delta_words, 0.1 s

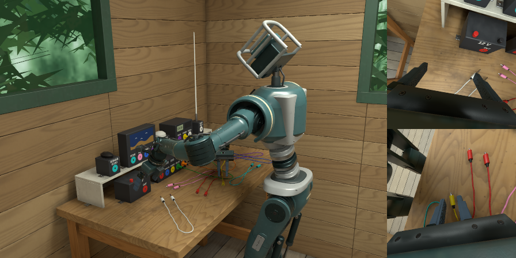R 128 685 1650, -5 87 -50, -100 0 10, 27. L -219 594 1368, -41 87 28, 55 -1 84, 110. Base. Camera 1559, -1 26 97, 100 3 0

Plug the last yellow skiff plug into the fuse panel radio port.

R right 1 down 25 L right 0 B500500500
